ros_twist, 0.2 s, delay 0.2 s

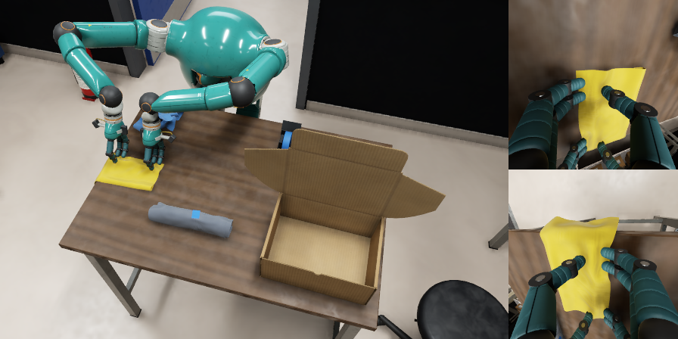R 553 -233 23, 33 0 -94, -94 0 -33, 22, tips 0 -20 145, 12 19 147, -12 20 146. L 549 -94 23, 34 0 -94, 94 -1 34, 23, tips 0 21 146, 12 -20 146, -12 -19 147. Base. Camera 1321 470 1184, -58 -15 -80, -25 97 1

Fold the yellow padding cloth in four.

right_twist: {linear: {x: 0.014, y: 0.001, z: 0.003}, angular: {x: 0.00, y: 0.00, z: 0.00}}
right_gripper: {position: 0.024}
right_thumb: {thumb_x: 0.000, thumb_y: 0.000, thumb_z: 0.000}
right_index: {index_x: 0.000, index_y: 0.000, index_z: 0.000}
right_middle: {middle_x: 0.000, middle_y: 0.000, middle_z: 0.000}
left_twist: {linear: {x: 0.015, y: -0.001, z: 0.005}, angular: {x: 0.00, y: 0.00, z: 0.00}}
left_gripper: {position: 0.023}
left_thumb: {thumb_x: 0.000, thumb_y: 0.000, thumb_z: 0.000}
left_index: {index_x: 0.000, index_y: 0.000, index_z: 0.000}
left_middle: {middle_x: 0.000, middle_y: 0.000, middle_z: 0.000}
cmd_vel: {linear: {x: 0.000, y: 0.000}, angular: {z: 0.00}}
